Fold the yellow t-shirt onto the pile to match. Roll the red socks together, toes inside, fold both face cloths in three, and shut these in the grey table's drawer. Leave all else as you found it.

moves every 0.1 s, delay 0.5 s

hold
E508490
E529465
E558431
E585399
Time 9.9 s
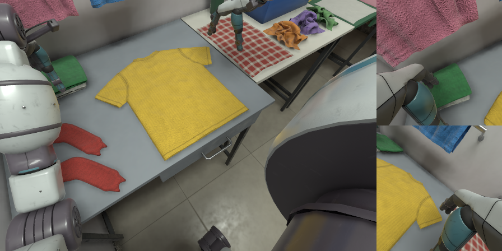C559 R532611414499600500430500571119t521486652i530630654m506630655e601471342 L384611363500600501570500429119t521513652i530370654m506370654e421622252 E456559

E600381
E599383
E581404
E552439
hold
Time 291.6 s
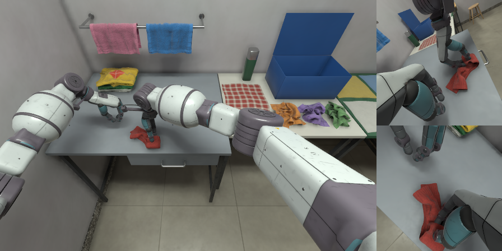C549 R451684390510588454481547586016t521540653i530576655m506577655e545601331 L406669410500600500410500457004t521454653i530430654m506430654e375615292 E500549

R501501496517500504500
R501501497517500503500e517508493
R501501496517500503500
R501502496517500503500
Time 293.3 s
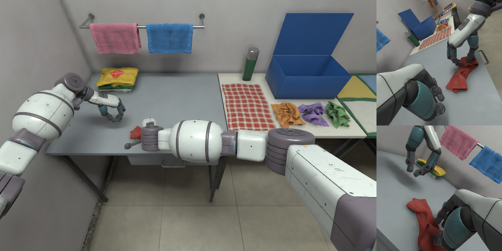C549 R451684391495597522480478595022t521537653i530579655m506579655e569612323 L406670410500600500410500457004t521454653i530430654m506430654e375615292 E500549

R501499495510500502500t500505500i500495500m500494500e505506495
R501500492515500503500i500495500e508513489
R502501491517500504500t500504500i500495500m500494500e508517486
R502501491518500503500t500504500i500495500m500495500
R502503491518500503500t500504500
R501502491517499503500t500504499i500497499m500498499
R502503491516499504500t501509497i500493497m500496498
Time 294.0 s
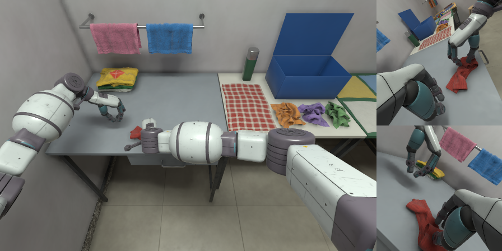C549 R451683390494596527480472594017t521539653i530577655m506576655e570613322 L406670410500600500410500457004t521454653i530430654m506430654e375615292 E500549

R502502493514500503500t501511496i500492497m500495498e500511490
R501502494510500502500t501508498
R500499498504500501500t501506498
R500501500497500499500t501505499
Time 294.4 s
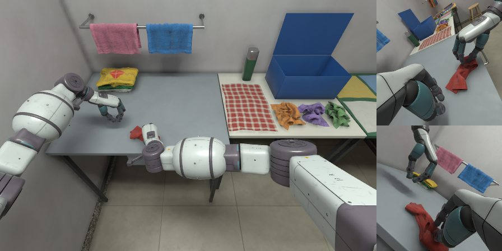C549 R451683388490587549482450585005t522545653i530571655m506570655e572620317 L406670410500600500410500457004t521454653i530430654m506430654e375615292 E500549

R500500502491501498500t500503499i499497499m500501500
R500499503486501497500t500501500i499498500m500501501
R500499503483500497500t500499500i500499500e501486512
R499499505481500496500t500498501i500499500m500501501
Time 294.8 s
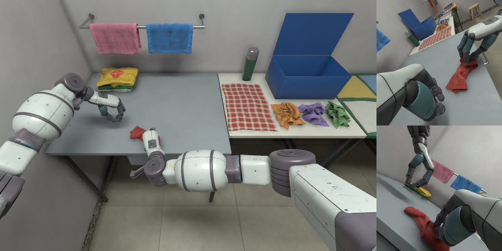C549 R452683386486576564484435574000t522552651i530566653m506565653e573624313 L406669410500600500410500457004t521454653i530430654m506430654e375615292 E500549

R499500505480500496500
R499501505479500496500t500498501i500500501e494482515
R499501505480500496500e493481516
R499500505480500496500e490481516
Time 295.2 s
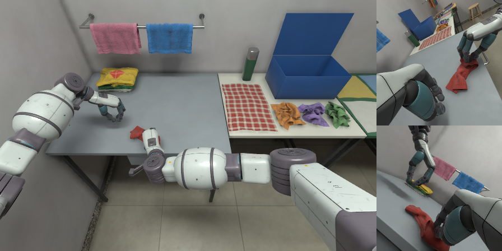C549 R452684386488582556483443580000t521552651i529567653m506565653e573623314 L406670410500600500410500457004t521454653i530430654m506430654e375615292 E500549

R499502504480500496500e489484514
R499501505480500496500e487484513
R499502504480500496500t500498501e485486511
R499502504481500496500e483488510
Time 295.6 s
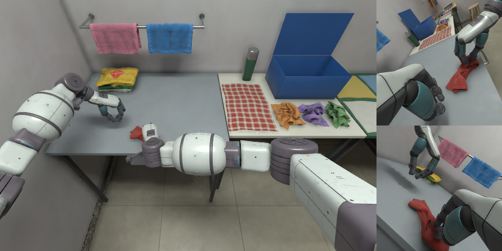C549 R452685387494595529480470593000t521550652i530567654m506566654e571614321 L406670410500600500410500457004t521454653i530430654m506430654e375615292 E500549

R500503503484500497500e485491508
R499502503488500498500m500500501
R500502501493500499500
hold
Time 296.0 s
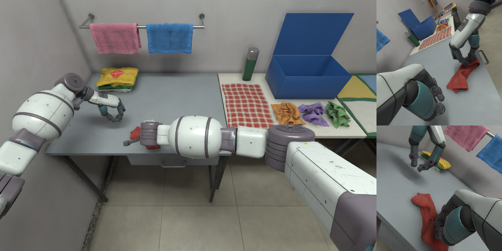C549 R452685387499600506479494598000t521550652i530567655m506566654e568610325 L406670410500600500410500457004t521454653i530430654m506430654e375615292 E500549

Rt501500500
hold
hold
R500501500494500498500t500497501i500503501m500504501
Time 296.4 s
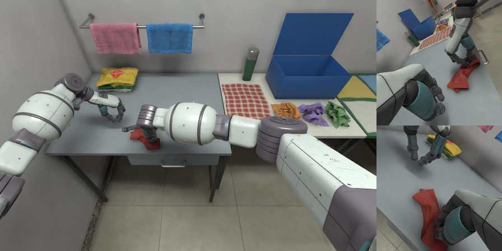C549 R451686387503599484479517596000t521549653i530566654m506565653e562605328 L406670410500600500410500457004t521454653i530430654m506430654e375615292 E500549

R500500499487501497500t500486502i500514502m500515502
R500498500484501496500t500474501i500526501m500527501
R500499499485501497500t500473500i500529500m500522500
R500500497489502498500i500526499m500521500
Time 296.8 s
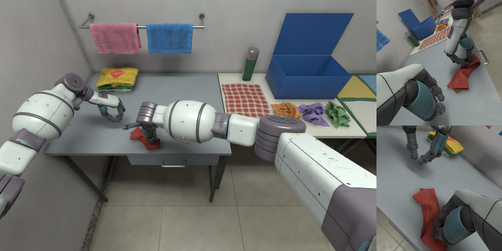C549 R451686387504598481479519596000t521549653i530566654m506565654e561605328 L406670410500600500410500457004t521454653i530430654m506430654e375615292 E500549

R502502494493503498500i500520498m500520500
R503502491497504499500i500516498m500518500
R503503488501505500500i500513499m500516500e509502498
R503504484505507500500i500509500m500512501e516504497
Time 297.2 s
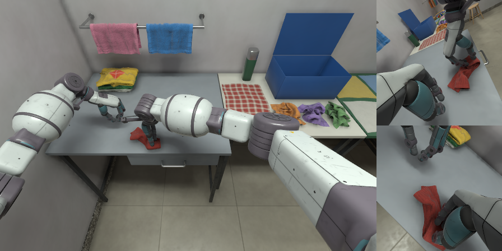C549 R451685386507594465481535592028t521532654i530580655m506581654e556604330 L406669410500600500410500457004t521454653i530430654m506430654e375615292 E500549

R504505481508507500500i500505501
R504507478510508500500i500501501m500504502
R504506477512509500500i500498502m500501503
R503507476514509500500i500496502m500499503
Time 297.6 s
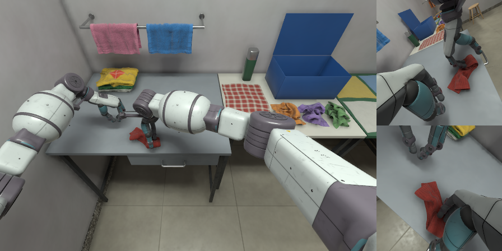C549 R452683384507590458485543589060t521519654i530600653m506598653e553603330 L406670410500600500410500457004t521454653i530430654m506430654e375615292 E500549

R502507476516508500500i500494501m500498502
R501508477517507499500i500494500m500497501
R500507479517507499500i500494500m500496501e501512492
R500508481518506499500i500495500m500496500e497511492
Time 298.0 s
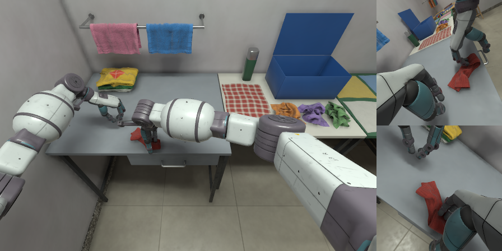C549 R452683377502595470494530595067t521519654i530606653m506605653e560605329 L406670410500600500410500457004t521454653i530430654m506430654e375615292 E500549

R499508484519504499500i500496500m500496500
R499508486519503498500i500497500m500497500
R498509487520502498500m500497500
R499509490520502498500m500497500e487512493
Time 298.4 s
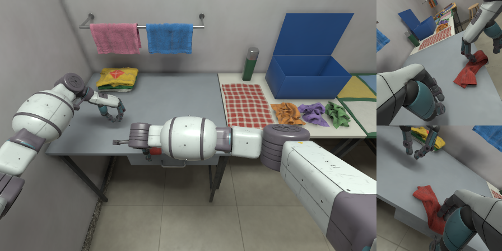C549 R453685369500600492505508600063t521519654i530601655m506602655e565610325 L406669410500600500410500457004t521454653i530430654m506430654e375615292 E500549

R499510492520501498500e486510494
R499510495520501497500e485510494
R499510497521500497500e484511492
R499510498521500497500i499500500
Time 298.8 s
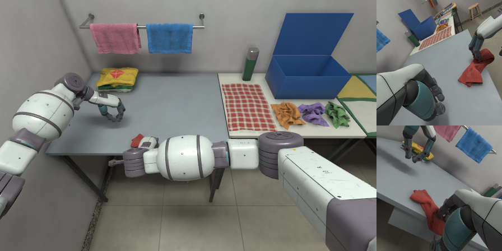C549 R453688365502598518511482598059t521519654i530597655m506599655e563615322 L406670410500600500410500457004t521454653i530430654m506430654e375615292 E500549

R500509500521499498500m500499499e487517486
R500510500520499498500i499501500e490523480
R500510500520499498500i500501500e491526477
R499508500519500498500e490525476
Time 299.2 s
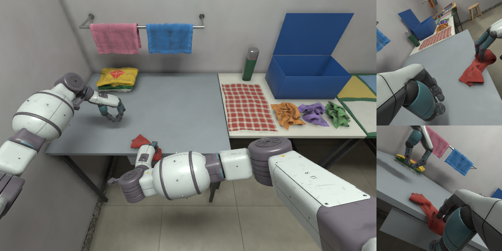C549 R453690363506590544511456589057t521519654i530596655m506597655e558619319 L406669410500600500410500457004t521454653i530430654m506430654e375615292 E500549

R500507500516500499500e492523477
R499505500512499499500e496518481
R499503500508499500500e498512487
R499502499504499500500m501500500
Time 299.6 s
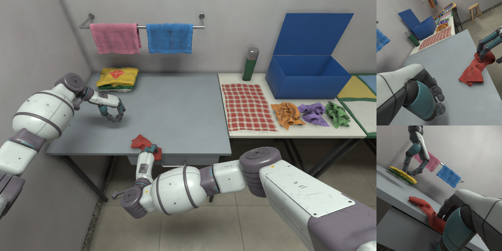C549 R453693364509574567509433573057t521519654i529596655m506597654e553625314 L406670410500600500410500457004t521454653i530430654m506430654e375615292 E500549

Ri501500500
hold
hold
R500501501502499500500t500502500i500498500m499499501e501504495
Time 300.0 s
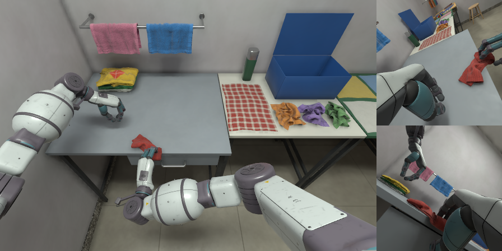C549 R454695365511559580507420559058t521519654i529597655m506597654e550634306 L406669410500600500410500457004t521454653i530430654m506430654e375615292 E500549

R500500502504499500500t500505500i500495500m499496501e500506492
R500500502505500500500m499495500e500507491
R500498502504500500500t500505500i500495500m500494500e500507492
R500500501503500499500t500505500i500494500m500494500e501507492
R501499502504500499500i500494500m500494500e501506492
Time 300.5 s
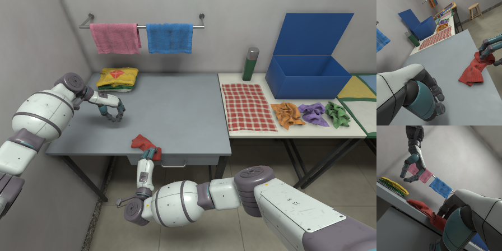C549 R453695365510558581507418557058t521519654i530598655m507597654e549635304 L406669410500600500410500457004t521454653i530430654m506430654e375615292 E500549

R500498503504500500500t500505500i500494500m500494500e500506492
R500499502504500500500t500505500i500494500m500494500e500506492
R500499502504500500500t500505500i500494500m500494500e500506492
R500499502504499499500t500505499i500493499m500494499e500506492
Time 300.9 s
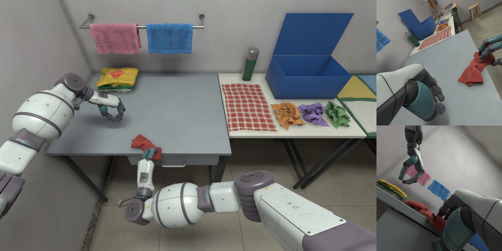C549 R453694366510553584507415553049t521523654i530593655m506593655e549638301 L406670410500600500410500457004t521454653i530430654m506430654e375615292 E500549

R500498502t500506499i500493499m500493499
R501498501501500500500t500505500i500494500m500494500e503505493
R500498501i500495500m500494500
R500498500t500503500i500495500m500494500
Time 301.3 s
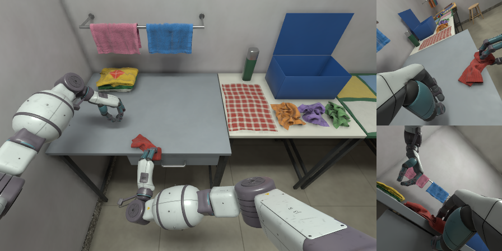C549 R454693367511549587506413548038t521529654i530587655m506587655e549640298 L406669410500600500410500457004t521454653i530430654m506430654e375615292 E500549

R500496502t500505500i500493500m500493499
R501497502t500505500i500494500m500493499
R500497501t500505500i500493499m500493499
R500497501t500505500i500492499m500494499
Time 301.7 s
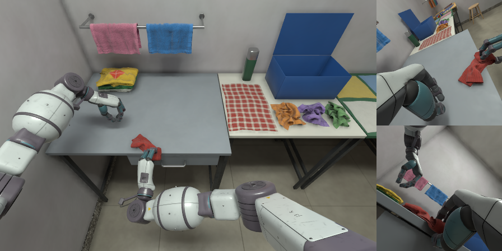C549 R454692368511545589505411545025t522535653i530580655m506580655e550642296 L406669410500600500410500457004t521454653i530430654m506430654e375615292 E500549

R500497501t500505499m500494499
R500497501t500506500i500494500m500494500
R500498500t500506499i499492499m500494499
R500499499t500501500i499492499m501493499
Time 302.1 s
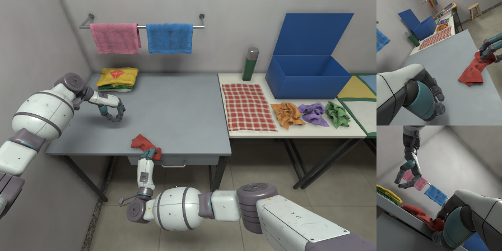C549 R454691368511545589506411545015t522539653i530575655m506574655e550643295 L406669410500600500410500457004t521454653i530430654m506430654e375615292 E500549

Rt500501499i500495498m501492498
R500500499t500510498i500492498m501495498
Rt501517496i500490496m500495497
Rt501521494i499487495m500494496
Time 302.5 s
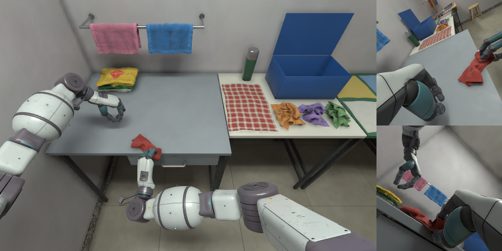C549 R454690368511545588506411545008t522542654i530571656m505570655e551642296 L406669410500600500410500457004t521454653i530430654m506430654e375615292 E500549

Rt501520494
hold
Ri499486495
L503500497
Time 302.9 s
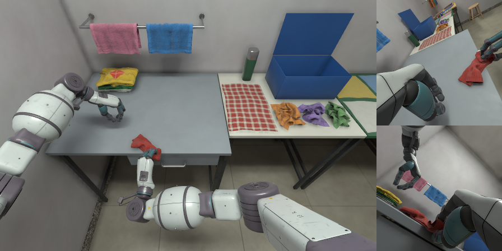C549 R454689368511545589506411545007t522540654i530568656m506566656e551642296 L406669410500600500410500457004t521454653i530430654m506430654e375615292 E500549

L507501493
L512502487500499500500
L516503483
L519504479500498500500
L523507476500498500500
L526510473500497499500
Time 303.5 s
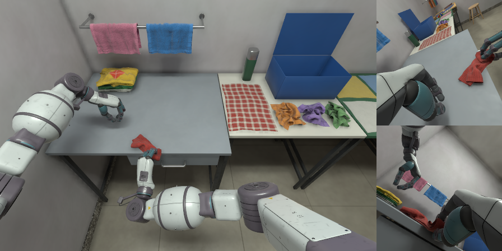C549 R454689368511545589506411545004t521543654i530569656m505568656e551642296 L406669410500600500410500457004t521454653i530430654m506430654e375615291 E500549

L529512472500497499500
L529514471500496499500
L528516472500496500500
L524518476500495500500
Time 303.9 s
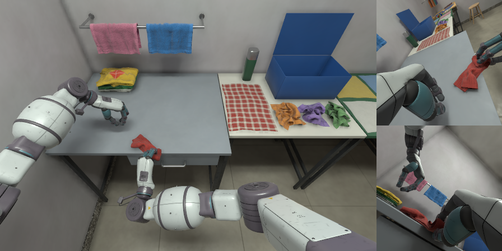C549 R454689368511545589506411545004t521543654i530569656m505568656e551642296 L412671403500600500410500456004t521454653i530430654m506430654e373619285 E500549

L517518483500495500500
L510518490
L505518495500498499500
L503515499500500499500
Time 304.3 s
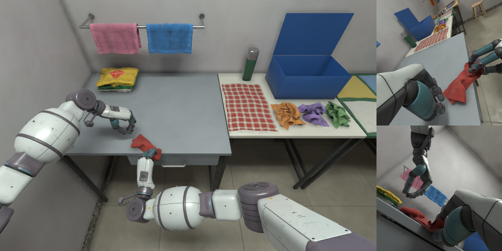C549 R454689368511545589506411545004t521543654i530568656m505568656e551642296 L423675392500600500412500452004t521454653i530430654m506430654e371624275 E500549

L501509501499502500500
L502502504500506500500
L503500507500510500500
L503501508500513500500
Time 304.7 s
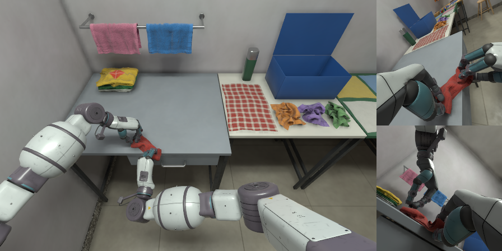C549 R454689368511545589506411545004t521543654i530568656m505568656e551642296 L431682385499600500415500447004t521454653i530430654m506430654e371628268 E500549

L503499510500515500500
L502499510500516500500
L503500511499516500500
L503500510499515500500
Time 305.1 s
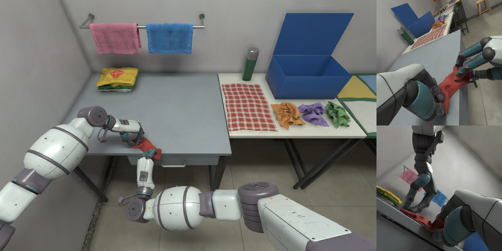C549 R454689368511545589506411545004t521543654i530568656m505568656e551642296 L432686385500600500414500449004t521454653i530430654m506430654e373629269 E500549

L503500509499514500500
L503500507500511500500
L502500505500508500500
L500498503
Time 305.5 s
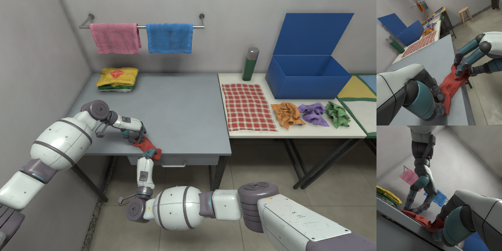C549 R454689368511545589506411545004t521543654i530568656m505568656e551642296 L433686388500600501406500467004t521454653i530430654m506430654e376628277 E500549

L500494501
L500489500
L500483500
L496481501
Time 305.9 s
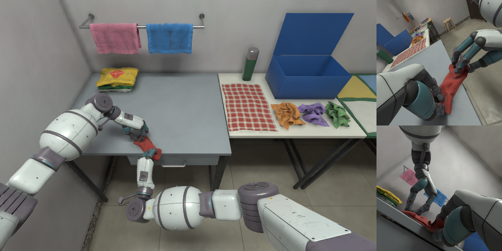C549 R454689368511545589506411545004t521543654i530568656m505568656e551642296 L434686392500600500401500486004t521454653i530430654m506430654e381626285 E500549

L491481503500498500500
L483480505500496500500
L476477507500495500500
L469477509500494500500
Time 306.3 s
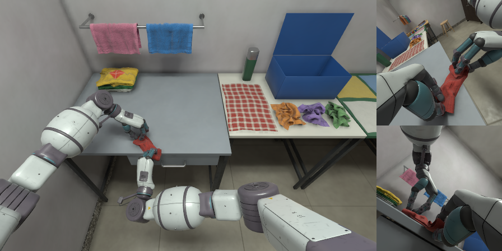C549 R454689368511545589506411545004t521543654i530568656m505568656e551642296 L434684393500600500401500489004t521454653i530430654m506430654e381624287 E500549

L461481511500492500500
L456487513500491500500
L452491514500490500500e486485500
L453494513500491500500e488486501
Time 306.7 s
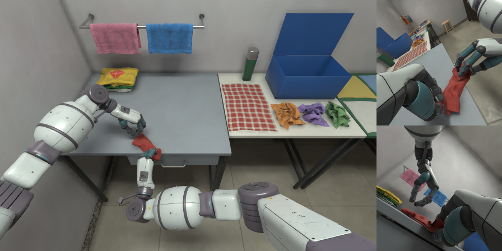C549 R454689368511545589506411545004t521543654i530568656m505568656e551642296 L431676394500600500401500487004t521454653i530430654m506430654e378622287 E500549

L457495512500492501500
L464499510500493501500
L471500509500494501500
L480499506
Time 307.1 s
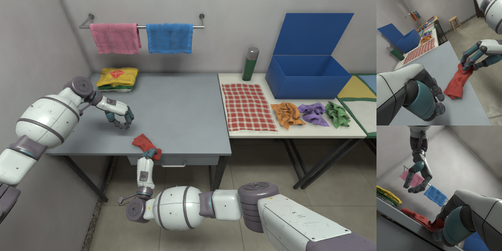C549 R454689368511545589506411545004t521543654i530568656m505568656e551642296 L416668398500600500403500477004t521454653i530430654m506430654e373617287 E500549

L491499503
hold
L500500500500500500500
L500500500
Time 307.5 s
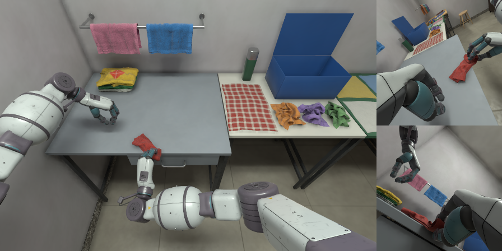C549 R454689368511545588506411545004t521543654i530569656m505568656e551642296 L399666403500600500406500466004t521454653i530430654m506430654e369613287 E500549

R500500500499500500500
R500498501497499500500
R501496501495499500500
R501495502494499501500
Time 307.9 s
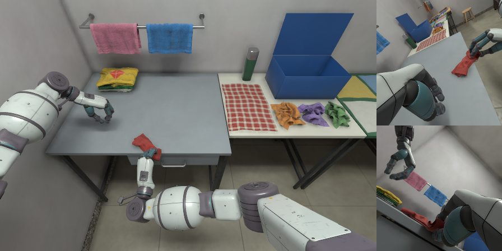C549 R454689368511545589506411545004t521543654i530568656m505568656e551642296 L394666404500600500407500463004t521454653i530430654m506430654e369612288 E500549

R500496501493499501500
R499495501493499501500
R500494501492498501500
R500494502491498501500
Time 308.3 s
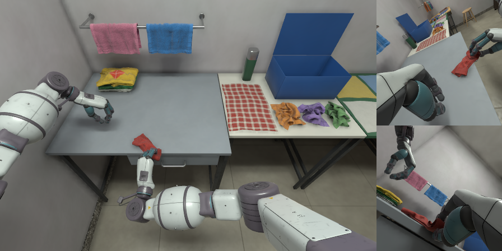C549 R454689368511547588505412546004t521543654i530568656m505568656e552642296 L394666404500600500407500463004t521454653i530430654m506430654e369612288 E500549

R500494503491498501500
R499493502490498501500e510494507
R500493502490498501500e511493508
R500492503489498501500
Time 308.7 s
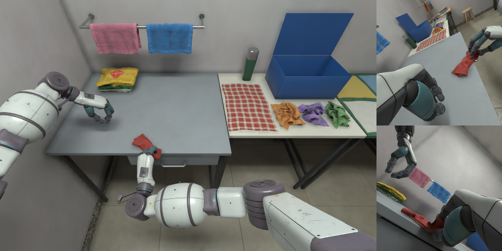C549 R454687369509555583505416554004t521543654i530568656m505567655e555641297 L394666404500600500407500463004t521454653i530430654m506430654e368612288 E500549

R500493504488498501500m501493497
R499494504486497500500
R500494505486496500500
R499493505485496500500e511490511
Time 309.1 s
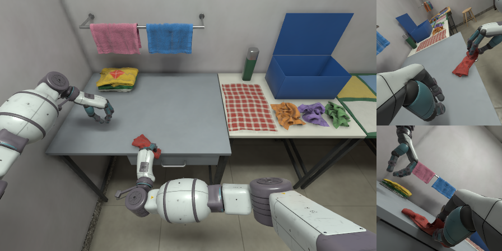C549 R453685369506565576505424565004t521543654i530568656m505567655e560639299 L394666404500600500407500463004t521454653i530430654m506430654e368612288 E500549

R499493506484496500500e510488512
R498493506483495500500e508488512
R498493506483495500500e507488511
R498494506483495499500e505487512
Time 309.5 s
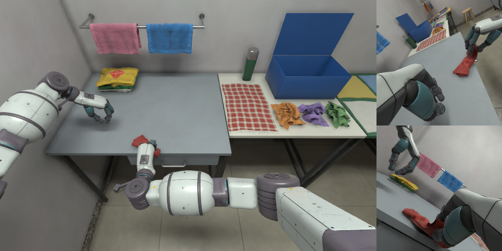C549 R453683370503578562502438578004t522543654i530568656m505567655e565636302 L394666404500600500407500463004t521454653i530430654m506430654e368612288 E500549

R497495507482495499500e503487513
R497495508482494499500e502485514
R497496508481493499500
R497496508482493498500
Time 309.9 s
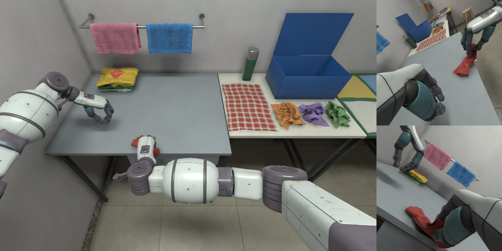C549 R453681371500589546498454589004t522543654i530568656m506567655e568633305 L394666404500600500407500463004t521454653i530430654m506430654e368612288 E500549

R496496509482493497500
R494498508483492497500
R494498509483492497500
R494499509483493497500e486483516
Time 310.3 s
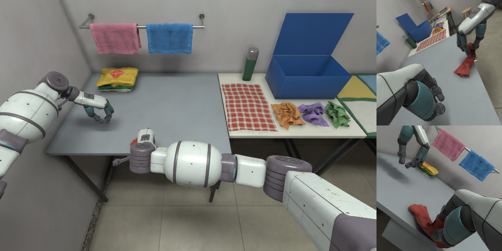C549 R451679373499597524490476597004t522543654i530568656m506567655e569627311 L394666404500600500407500463004t521454653i530430654m506430654e368612288 E500549

R494498509484493497500
R493499509485492496500
R493500509486491496500
R492501509488491496500
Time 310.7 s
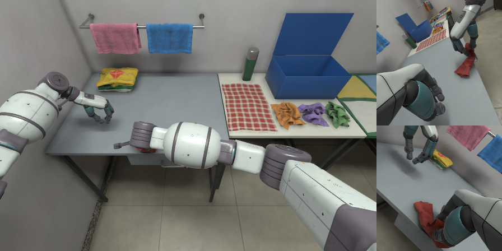C549 R450678375502600500480501598004t522543654i530568656m506566655e566622316 L394666404500600500407500463004t521454653i530430654m506430654e368612288 E500549

R492502509489491496500
R492502508490491496500
R491502508491492496500
R492503508492493496500
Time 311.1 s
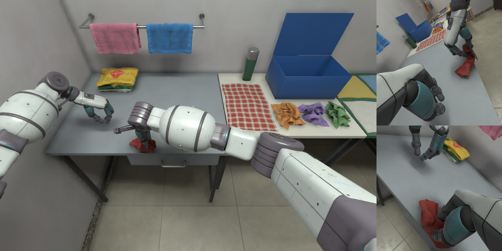C549 R448678377508597478470523593004t522543654i530568656m506566655e560615322 L394666404500600500407500463004t521454653i530430654m506430654e368612288 E500549

R492503508493493496500
R493504507494493496500e472485505
R492504507495492497500e473483506
R493503508496493497500e475482505
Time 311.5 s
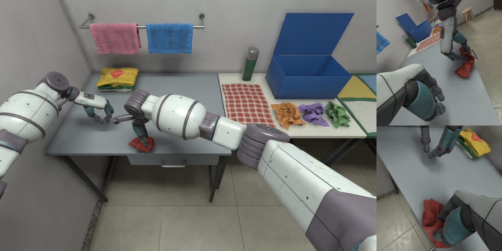C549 R445678380517592464460540583004t522543654i530568656m506566655e549610326 L394666404500600500407500463004t521454653i530430654m506430654e368612288 E500549

R493505506496493498500e475485503
R493505506497494498500e475487502
R493504506497494498500e474487501
R494505506497495498500e472488499
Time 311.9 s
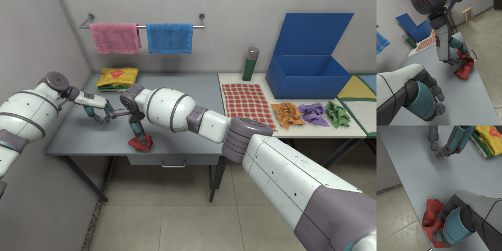C549 R442680382527586457455551574004t522543654i530568656m506566655e537606328 L394666404500600500407500463004t521454653i530430654m506430654e368612288 E500549

R495504506498495498500e473489498
R496502504499497499500e482492498
Re493497500
hold
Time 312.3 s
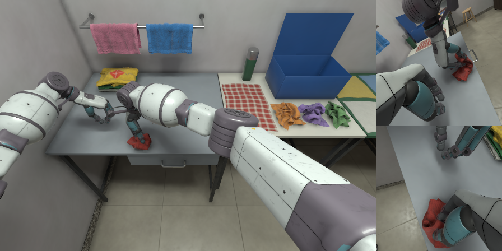C549 R439681385534582455450557566004t522543654i530568656m506566655e526599329 L394666404500600500407500463004t521454653i530430654m506430654e368612288 E500549

hold
hold
hold
hold
